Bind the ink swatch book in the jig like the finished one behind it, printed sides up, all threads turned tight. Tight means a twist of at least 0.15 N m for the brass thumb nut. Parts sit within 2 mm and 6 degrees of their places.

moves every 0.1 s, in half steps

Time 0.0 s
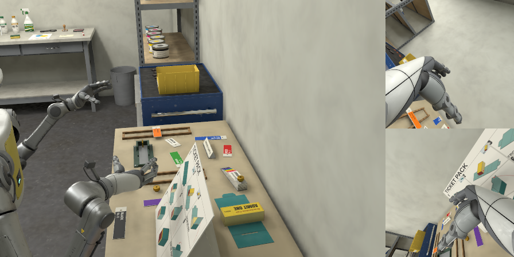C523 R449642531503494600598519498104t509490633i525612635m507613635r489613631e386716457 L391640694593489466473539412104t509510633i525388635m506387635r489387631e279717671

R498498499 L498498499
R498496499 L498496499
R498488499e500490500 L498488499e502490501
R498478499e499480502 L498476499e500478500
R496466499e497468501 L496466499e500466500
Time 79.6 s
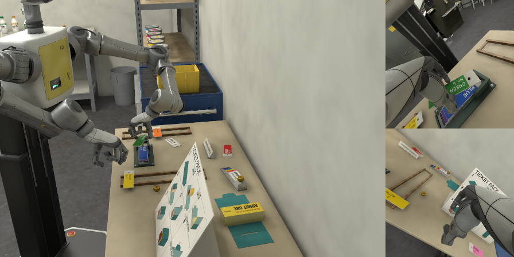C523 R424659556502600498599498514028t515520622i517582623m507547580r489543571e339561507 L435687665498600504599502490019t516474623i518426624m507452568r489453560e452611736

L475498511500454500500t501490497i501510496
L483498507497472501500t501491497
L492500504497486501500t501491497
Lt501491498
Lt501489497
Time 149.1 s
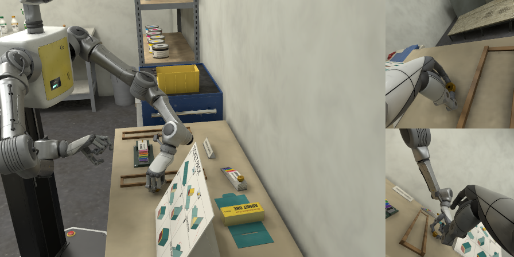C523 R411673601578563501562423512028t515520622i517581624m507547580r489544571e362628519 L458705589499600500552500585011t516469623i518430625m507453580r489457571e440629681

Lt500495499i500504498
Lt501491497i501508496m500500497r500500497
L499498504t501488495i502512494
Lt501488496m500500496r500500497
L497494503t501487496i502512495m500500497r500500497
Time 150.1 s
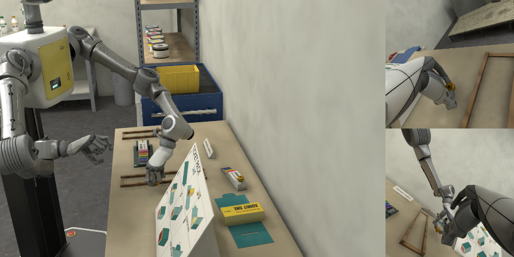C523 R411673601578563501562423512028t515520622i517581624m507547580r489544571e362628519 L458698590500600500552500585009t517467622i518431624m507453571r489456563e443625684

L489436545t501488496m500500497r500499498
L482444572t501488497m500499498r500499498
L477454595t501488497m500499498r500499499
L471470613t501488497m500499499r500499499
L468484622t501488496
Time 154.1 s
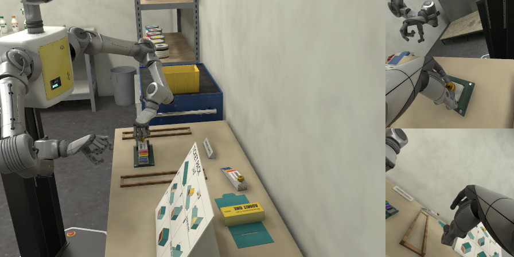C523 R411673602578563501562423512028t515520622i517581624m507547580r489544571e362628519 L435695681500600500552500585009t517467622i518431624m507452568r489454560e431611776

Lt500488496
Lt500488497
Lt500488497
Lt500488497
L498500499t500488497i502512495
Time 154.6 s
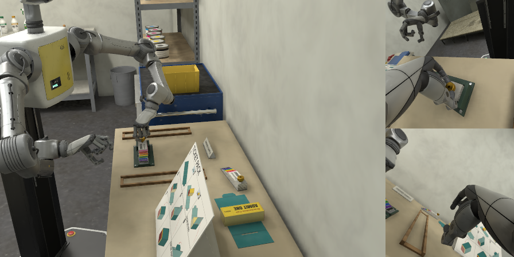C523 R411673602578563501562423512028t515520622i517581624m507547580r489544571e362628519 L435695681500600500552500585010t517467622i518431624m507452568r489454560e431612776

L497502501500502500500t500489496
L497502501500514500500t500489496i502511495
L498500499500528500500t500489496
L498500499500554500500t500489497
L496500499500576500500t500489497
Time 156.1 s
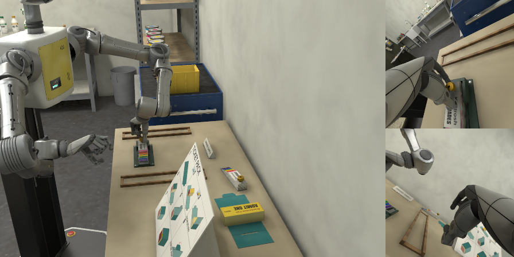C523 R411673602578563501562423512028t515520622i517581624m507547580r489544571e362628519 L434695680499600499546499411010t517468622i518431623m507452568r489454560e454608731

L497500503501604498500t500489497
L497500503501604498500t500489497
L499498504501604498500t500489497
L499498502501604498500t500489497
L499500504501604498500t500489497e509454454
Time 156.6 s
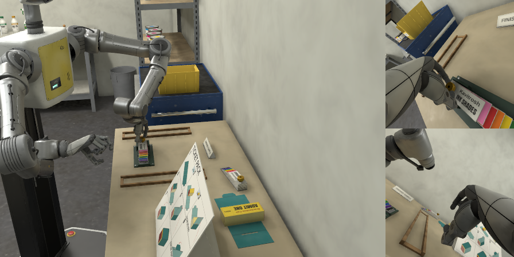C523 R411673601578563501562423512028t515520622i517581624m507547580r489544571e362628519 L434696681499600500457499410010t517467622i518431623m507452568r489454560e457600718

L497500503501604498500t500489497
L499498502500604500500t500490497
L499500502500602500500t500490497
L499500504498598499500t500490497
L499498504498588499500t500490497
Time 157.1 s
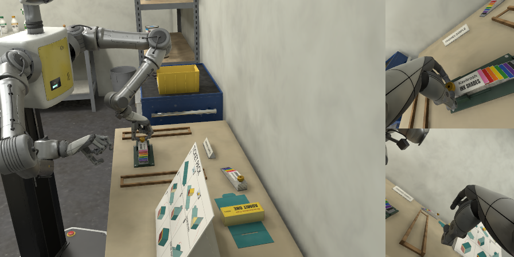C523 R411673602578563501562423512028t515520622i517581624m507547580r489544571e362628519 L434696681500600500404500472010t517467622i518431623m507452568r489454560e458587710

L497498503500566500500t500490497
L497498501500542500500t500490497
L497500501500520500500t500490497
Lt500490497
Lt500490497
Lt500490497
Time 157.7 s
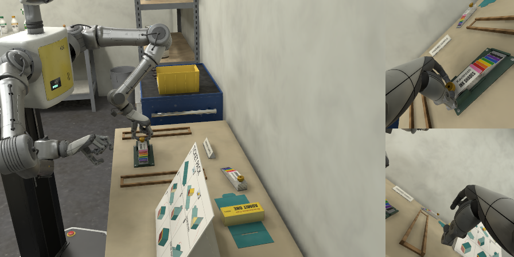C523 R411673602578563501562423512028t515520622i517581624m507547580r489544571e362628519 L434696681499600500400499506010t517467622i518431623m507452568r489454560e458582710

Lt500492498i501508497
L497498501t500497499i500503499
L497498501500498500500t500501500i501500500
L497498501500488500500i501500500e501502496
L497498501500472500500t500501500i500500499
L497498501500446500500t500501500i499500500
L497500501500424500500t499503500i499498500
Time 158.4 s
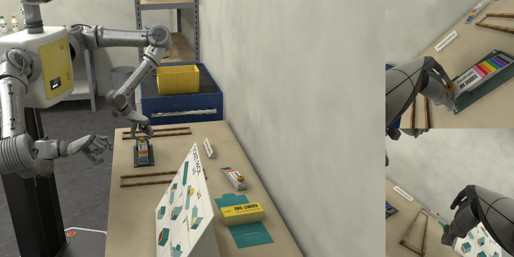C523 R411673602578563501562423512028t515520622i517581624m507547580r489544571e362628519 L434695681499600500400499492013t516469622i518429624m507452568r489454560e458585710

L497500501500410500500t499506500i499494500m500501504r500501503
L497500501500402500500t499505500m500502507r500502506
L499500502500398500500i500497500m500502508r500503507e496544520
L499500502500398500500m500500507r500501506
L498498499500398500500m500499505r500500505
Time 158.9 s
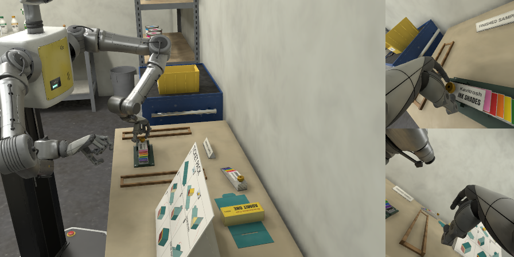C523 R411673601578563501562423512028t515520622i517581624m507547580r489544571e362628519 L434695681500600500448500414020t515475622i517423624m507454577r489457568e457597715

L497498501500400500500
L497500501499400502500r500500502
L497500501499400502500
L499500502500400500500m499500501
L499500502500398500500
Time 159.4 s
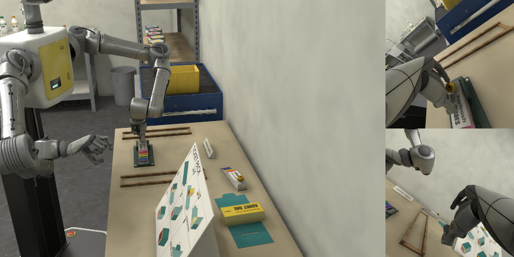C523 R411673602578563501562423512028t515520622i517581624m507547580r489544571e362628519 L434695680500600501537500407021t515475622i517423624m507453580r489456571e454607726

L499500502498398499500
L501500503498400499500
L501500503497400501500
L499500502497398501500
L499500502498398499500
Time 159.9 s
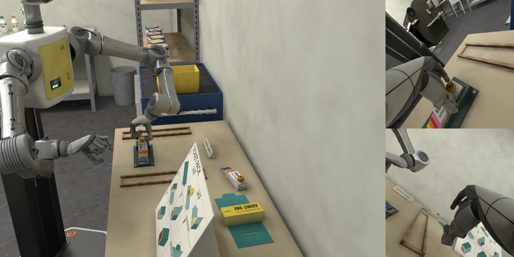C523 R411673602578563501562423512028t515520622i517581624m507547580r489544571e362628519 L434695680499600501596501474021t515475622i518423624m506453580r489456571e448613746

L499500502499400497500
L499498504498398499500e458500589
L499498504498400499500
L499500504498398499500
L497500501497398497500
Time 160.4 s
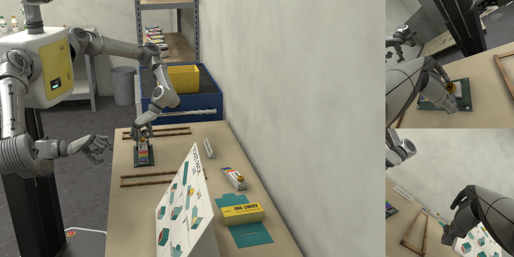C523 R411673602578563501562423512028t515520622i517581624m507547580r489544571e362628519 L435695680499600501580500561021t515475622i518423624m506453580r489456571e437614767

L497500501497398497500
L496498501499402497500
L496498501498410499500
L494496500496422499500e477480532
L494496500499432497500e467512529
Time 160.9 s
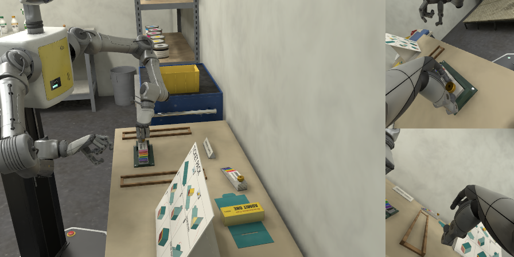C523 R411673602578563501562423512028t515520622i517581624m507547580r489544571e362628519 L435695681499600501508500600021t515475622i518423624m506453580r489456571e428608781

L494496498498448499500e458540524
L497498497498462499500e442572523
L495498496498470499500e409616520
L496498499501470498500e380648511
L499498504501468498500e368652490
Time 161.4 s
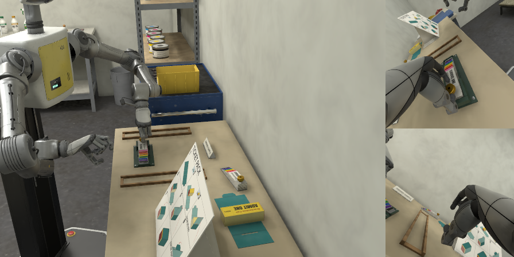C523 R411673602578563501562423512028t515520622i517581624m507547580r489544571e362628519 L434695680499600499471501596021t515475622i518423624m506453580r489456571e408630787

L499498502501468498500e375640469
L496500499501460498500e355656430
L497500497501444498500e323674380
L496500501503436499500e322654344
L495498503503446499500e364604353
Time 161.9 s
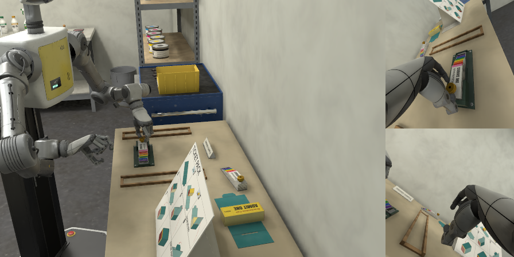C523 R411673602578563501562423512028t515520622i517581624m507547580r489544571e362628519 L435695681499600498434501576021t515475622i518423624m506453580r489456571e368669766

L496498499503462499500e415558389
L499498497503482499500
hold
L499498497
hold
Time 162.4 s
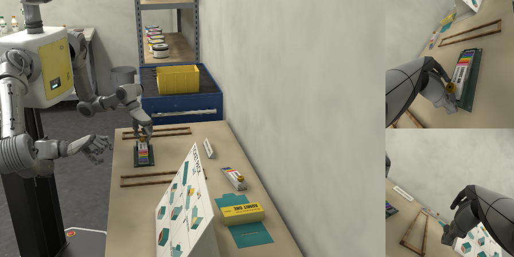C523 R411673602578563501562423512028t515520622i517581624m507547580r489544571e362628519 L435695681500600500422500563021t515475622i518423624m506453580r489456571e357677752

L496498499500500500500
Li500501500
Lt501496500i500504500e495504490
L496500499t501495500i500505500e489506482
Lt501495500i500505500e489506482
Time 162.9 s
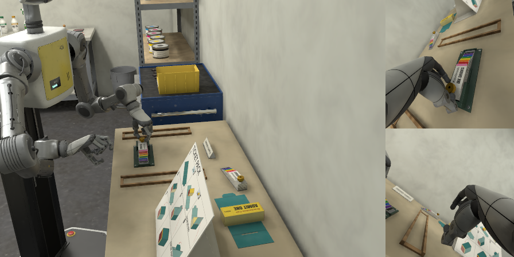C523 R411673602578563501562423512028t515520622i517581624m507547580r489544571e362628519 L434695681499600500422500563016t516472622i518426624m506453580r489456571e356677750

Lt501495500i501505500
Lt501495500i501506500
Lt500499500i500506500
Lt500498499i500502499
Lt501494498i501505497m500500498r500500499
L499498502500508500500t501490497i502509495m501500496r500500497e503502499
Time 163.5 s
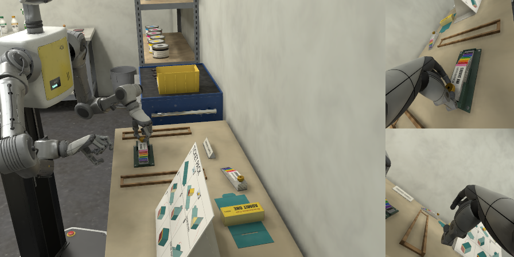C523 R411673602578563501562423512028t515520622i517581624m507547580r489544571e362628519 L434695681499600500422500563011t516469622i518431624m506453580r489456571e355678749

L499498502500520500500t501489497i501510496e504502493
L499498502500544500500t501490497m500500497r500500497e519500500
L498498499500568500500t501490497m500500497r500500497
L498498499500586500500t501490497m500500497r500500497
L500500500498596499500t501490497m500500497r500500497e607462563
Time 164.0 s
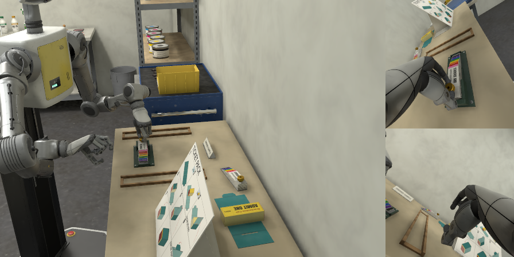C523 R411673602578563501562423512028t515520622i517581624m507547580r489544571e362628519 L434695680500600500450500587009t517468622i518432624m507453574r489456566e365675754

L500500500498602499500t501490497m500500497r500499497
L498498499499602502500t501490497m500500497r500499497
L498498499499604502500t501490497m500500497r500499497
L499498497499604502500t501490497m500499497r500499498
L499498497500604500500t501490497
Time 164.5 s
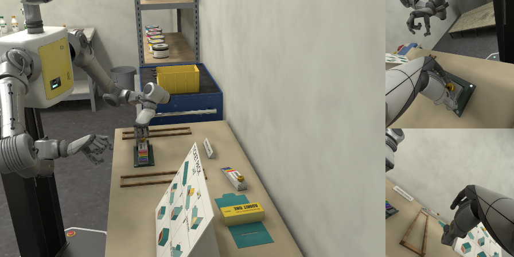C523 R411673602578563501562423512028t515520622i517581624m507547580r489544571e362628519 L434695680500600499546500589009t517468622i518432623m507453569r489455561e393665760

L497498497500604500500t501490497r500498499e623440484
L497498497502604501500t501490497m500499499e634418490
L497498497502602501500t501489498e637402482
L497498497502602501500t501489498e631394468
L497500497500604500500t501489498e620394451
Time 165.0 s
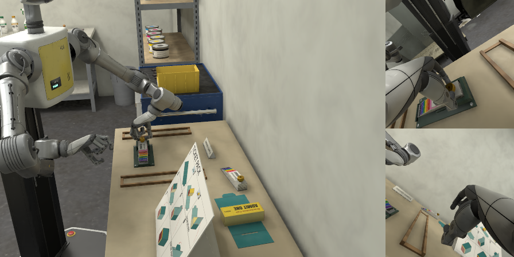C523 R411673602578563501562423512028t515520622i517581624m507547580r489544571e362628519 L434695680500600499599500516010t517468622i518433623m507451567r489453560e425644756

L497500497500602500500t501489497e608396437
L494498498502602501500t501490497e594402426
L494498498502604501500t501490497e580408417
L494500498502604501500t501490497e565418414
L496500499501604498500t501490497e552424414
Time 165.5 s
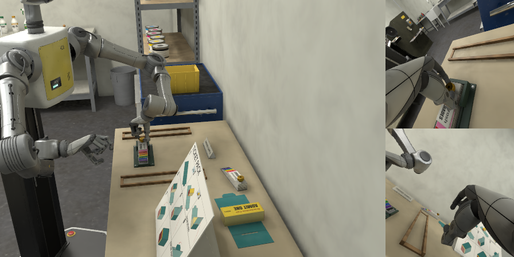C523 R411673602578563501562423512028t515520622i517581624m507547580r489544571e362628519 L434695680500600499573500431010t517468622i518432623m507451567r489453560e448620739

L496498499501604498500t500490497e543428415
L496498501501602498500t500491498e533434420
L496500501503604499500t500491498i502510496
L496500501502604501500t500491498
L495500503500604500500t500491497
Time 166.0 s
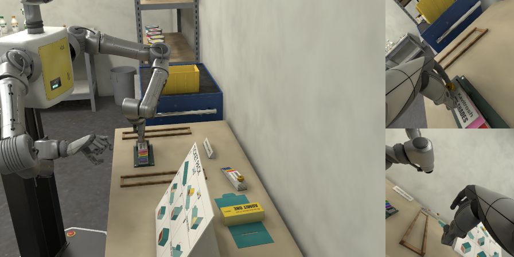C523 R411673601578563501562423512028t515520622i517581624m507547580r489544571e362628519 L434695680499600500489500401010t517467622i518431624m507451567r489453560e456605722

L497500503501604498500t500491497
L497500503499604497500t500491497
L497500501499604497500t500490497
L497500503500604500500t500491497
L497500503500600500500t500491497
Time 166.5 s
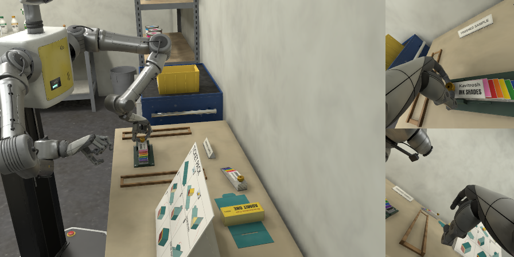C523 R411673601578563501562423512028t515520622i517581624m507547580r489544571e362628519 L434696681500600500414500449010t517467622i518431623m507451567r489453560e458593714

L495498503498594499500t500491498e504452501
L495498503498576499500t500491498
L495498503498552499500t500491498
L497500503500530500500t500490497
Lt500490497
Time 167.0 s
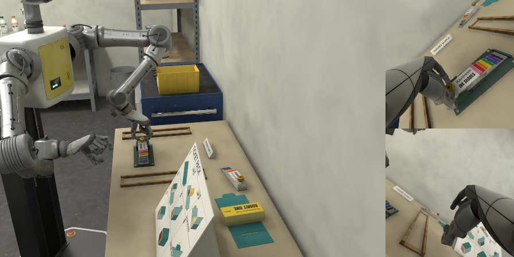C523 R411673602578563501562423512028t515520622i517581624m507547580r489544571e362628519 L434695681500600500400500503010t517467622i518431623m507451567r489453560e458584714

Lt500490497
Lt500491497
Lt500491498i501509497
L497498501t500496499i501505499
Lt500501500i500501500
L497498501498492499500i500500499
L497498501498480499500t500501500i500500499
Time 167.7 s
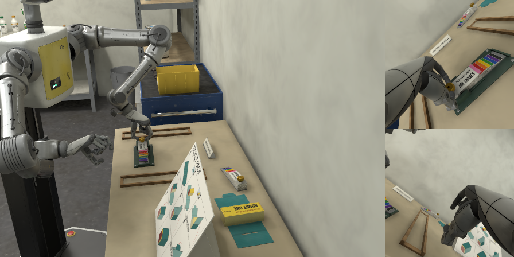C523 R411673602578563501562423512028t515520622i517581624m507547580r489544571e362628519 L434695681500600500400500504012t517469622i518430624m507451567r489453560e458584714

L497498501500458500500i500499500
L497498501500434500500t500501500i500499500
L497500501500414500500t499505500i499495500m500500501r500501501
L497500501500404500500i499494500m500501506r500502505
L497500501500398500500m500502508r500503507
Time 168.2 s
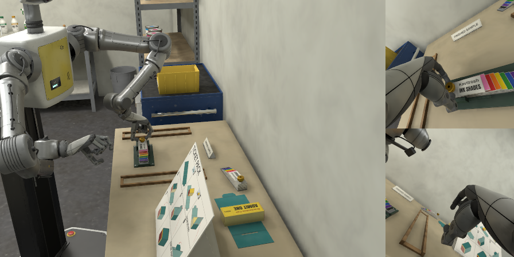C523 R411673601578563501562423512028t515520622i517581624m507547580r489544571e362628519 L434695681500600499416500445018t516473622i517425624m507451569r489454562e457595716

L497500501500398500500i500499500m500502508r500503507
L497500501499398502500t500501500m500500506r500501506
L497500501499400502500m500500504e496520513
L497500501500400500500m500500503e497510514
L500500500500400500500r500500501
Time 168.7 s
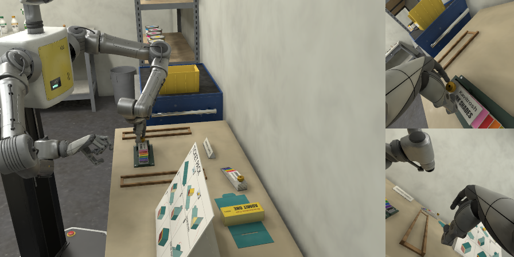C523 R411673602578563501562423512028t515520622i517581624m507547580r489544571e362628519 L433695680500600500493500400020t516474622i517424624m507453579r489456571e456604721

L500500500499398502500
L499500502499398502500
L501500504500398500500
L501500503498398499500
L499500502498398499500
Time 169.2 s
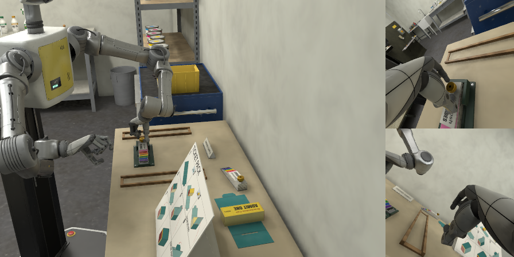C523 R411673602578563501562423512028t515520622i517581624m507547580r489544571e362628519 L434695680500600501569501428020t516474622i517424624m507453580r489456571e451612736

L499500502498398499500
L499500502498400499500
L499500504498400499500
L499500504498400499500
L499500504498398499500
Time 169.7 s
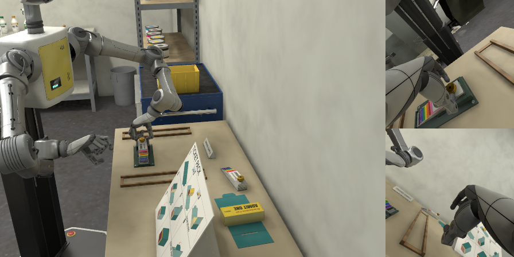C523 R411673602578563501562423512028t515520622i517581624m507547580r489544571e362628519 L434695680499600501598500520020t516474622i517424624m507453580r489456571e442616757

L499500502498398499500
L499500502497398497500
L497500503497398497500
L497498503499398497500
L497498501498404499500
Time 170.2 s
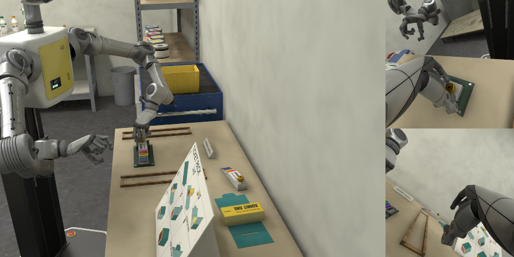C523 R411673602578563501562423512028t515520622i517581624m507547580r489544571e362628519 L434695681499600501542499591020t516474622i517424624m507453580r489456571e429614777

L496498501496412499500e470480539
L494498500497424497500e463506534
L494496498499442497500e460530525
L495498496498460499500e458546518
L496498494498470499500e430590514
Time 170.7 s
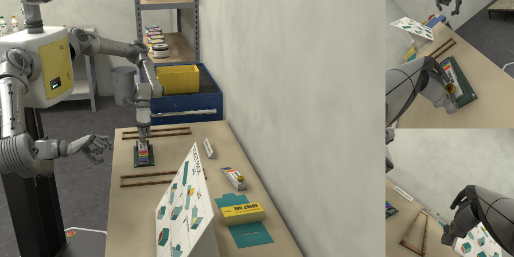C523 R411673602578563501562423512028t515520622i517581624m507547580r489544571e362628519 L434695680499600500482500598020t516474622i517424624m507453580r489456571e419617785

L497498497501470498500e392634508
L497498503501468498500e372648493
L497498503501470498500e376638473
L498500499501464498500e362648441
L499498497501448498500e330668390
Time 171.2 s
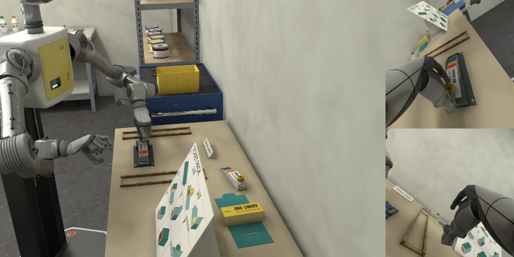C523 R411673602578563501562423512028t515520622i517581624m507547580r489544571e362628519 L434695680499600499455501590020t516475622i517424624m507453580r489456571e389652781

L497500501503436499500e317660348
L495500503504442499500e355612353
L496498501503458499500e406564384
L499498497503478497500
hold
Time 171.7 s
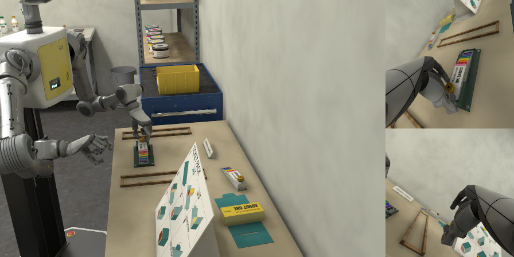C523 R411673601578563501562423512028t515520622i517581624m507547580r489544571e362628519 L434695681499600499423500564020t516475622i517424624m507453580r489456571e357677752

hold
hold
L497498501t500499500i500502500e492504485
Lt501495500i500505500e488508479
L499500502
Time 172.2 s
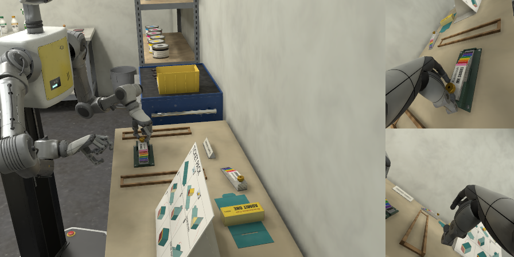C523 R411673602578563501562423512028t515520622i517581624m507547580r489544571e362628519 L434695681500600500422500563019t516474622i517425624m507453580r489456571e355677750

Lt501495500i501505500
L499498502t501495500i501505500
Lt500499500i501505500
Li500501499
L497498501500502500500t500495499i500505498m500500499r500500499
L497498501500512500500t501491497i501508496m500500496r500500497e502502494
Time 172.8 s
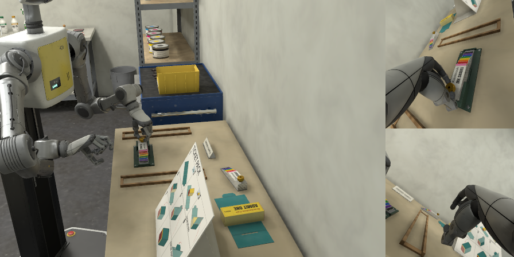C523 R411673602578563501562423512028t515520622i517581624m507547580r489544571e362628519 L434695681500600500423500563011t516469622i518430624m507453580r489456571e355678749

L499498502500528500500t501489497i502510496e506504489
L500500500500554500500t501490497m500500496r500500497e531496508
L498500499500576500500t501490497i502510496m500500497r500500497
L500498500500590500500t500490497m500500497r500500497
L500498500497598501500t500490497m500500497r500500497e615458560
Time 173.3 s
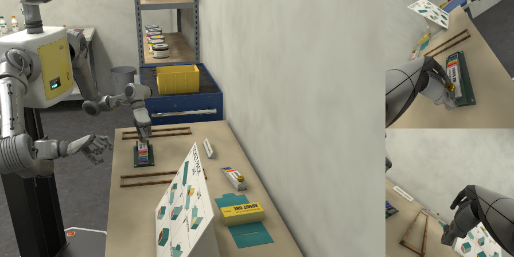C523 R411673602578563501562423512028t515520622i517581624m507547580r489544571e362628519 L434695681501600501464500593009t517468622i519431623m507453574r489456566e367675755

L500500500497602501500
L500500500499604502500t501490497m500500497r500499497
L498498499500604500500
L496498499500602500500t501490497m500499497r500499498e606466479
L496498499499604502500e613456479
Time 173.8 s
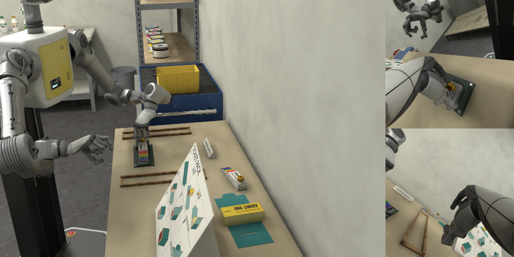C523 R411673602578563501562423512028t515520622i517581624m507547580r489544571e362628519 L434696681501600499545500589009t517468622i519431623m507453570r489455562e395664760

L496498499502604501500t501490497m500499498r500499498e630428489
L496498499502602501500e637410489
L496498499502602501500e632400477
L496498499502604501500e629392461
L496500501502602501500e615396446
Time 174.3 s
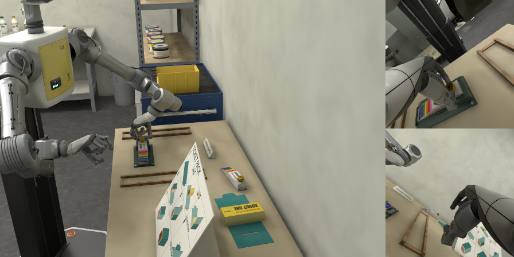C523 R411673602578563501562423512028t515520622i517581624m507547580r489544571e362628519 L434696680500600499600500509010t517468622i519432623m507452568r489454560e428642755

L496500501500602500500e601400432
L496498501500602500500e586406425
L497498501500604500500e574410417
L497500501503604499500e561418413
L497500501503604499500e547430417
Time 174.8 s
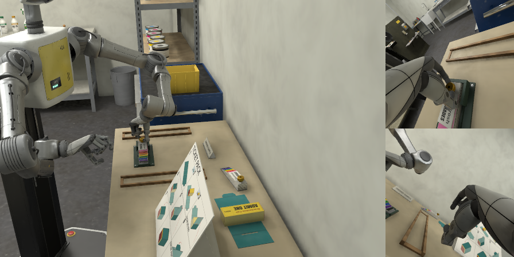C523 R411673602578563501562423512028t515520622i517581624m507547580r489544571e362628519 L434696680500600499568499426010t517468622i519432623m507452568r489454560e449618737

L496498501501604498500e540428418
L497498503501604498500e530436428
L497498503501604498500
L497500503501604498500
L497500503501604498500
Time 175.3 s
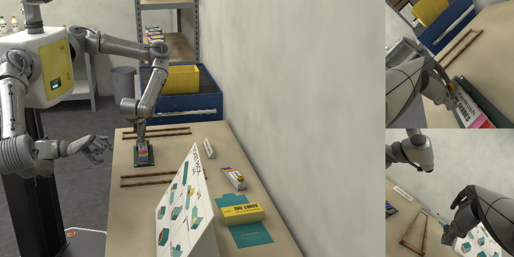C523 R411673601578563501562423512028t515520622i517581624m507547580r489544571e362628519 L434696681500600499482499402010t517468622i519431623m507452568r489454560e456604721

L497500501500604500500
L497498501500604500500
L497498501501604498500
L497500503499602497500
L497500501498598499500e504454499
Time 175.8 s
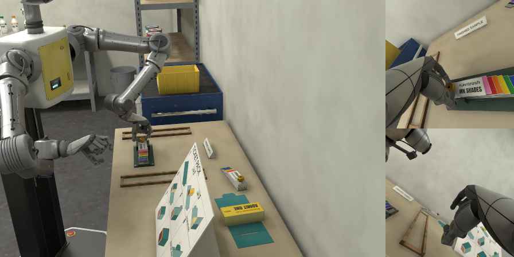C523 R411673601578563501562423512028t515520622i517581624m507547580r489544571e362628519 L434696681500600500410500455010t517467622i519431623m507452568r489454560e458592714

L497498501498588499500
L497498501498566499500
L497498503500542500500
L497498501500520500500
hold
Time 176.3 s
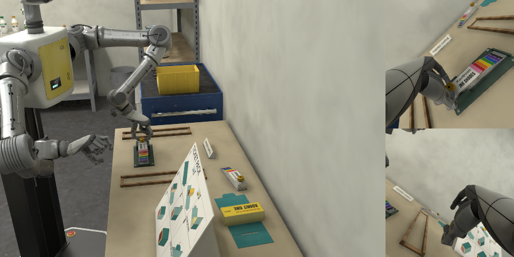C523 R411673602578563501562423512028t515520622i517581624m507547580r489544571e362628519 L434696681500600500400500506010t517468622i519431623m507452568r489454560e458584715

hold
L497498501t501493498i501507497r500499500
Lt500498499i500503499
L497498501500488500500t500501500i500499500r500501500
L497498501500472500500r500501500
L497498501500446500500t500501500
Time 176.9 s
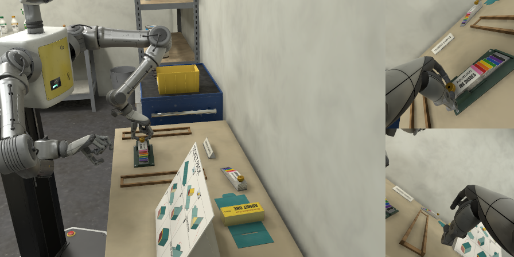C523 R411673602578563501562423512028t515520622i517581624m507547580r489544571e362628519 L434695681500600500400500500012t517469622i518430624m507452568r489454560e458586715

L497498501500424500500i500499500
L497500501500408500500t500503500i500497500
L497500501500402500500t499505500i499494500m500501504r500501503
L497500501500400500500m500501507r500501506
L497500501500400500500i499498500m500502508r500502508
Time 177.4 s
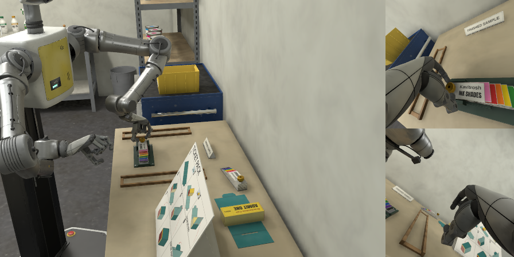C523 R411673601578563501562423512028t515520622i517581624m507547580r489544571e362628519 L434695681500600500433500426019t516474622i518424624m507453572r489456563e457599718

L497500501500398500500m500500507r500501506e492536518
L497500501499398502500m500500505r500500505e496516513
L498500499499400502500r500500503
L499500502500398500500m500500502
L501500503500398500500
